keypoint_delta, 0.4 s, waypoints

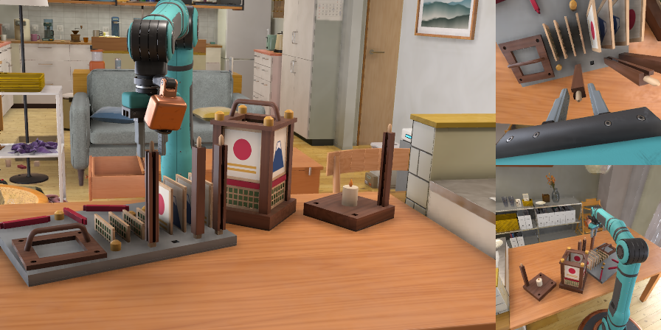R -191 282 1267, 0 100 0, 85 0 53, 36. Camera 519, 1 24 97, 100 -3 0

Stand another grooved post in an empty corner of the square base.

R500522500501500500501500500
